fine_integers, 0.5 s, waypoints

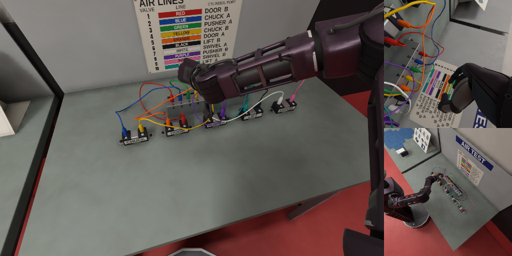R 609 -14 206, 81 -33 -47, 38 92 0, 15, tips 14 20 91, 14 59 92, 5 37 62, -9 34 55, -18 33 50. Base. Head 0 50. Camera 128 -2 527, 64 0 -77, 0 -100 0
60946,-1358,20580,4058,20322,-2368,1534,1412,1981,9056,1401,5873,9155,536,3677,6244,-862,3407,5541,-1818,3263,4985,0,0,0,-1,8718

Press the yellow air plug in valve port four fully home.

65385,1454,19838,9607,19452,-5801,1558,1414,1975,9057,1397,5875,9190,537,3678,6253,-868,3425,5487,-1795,3260,4988,5,14,-2,20,8728
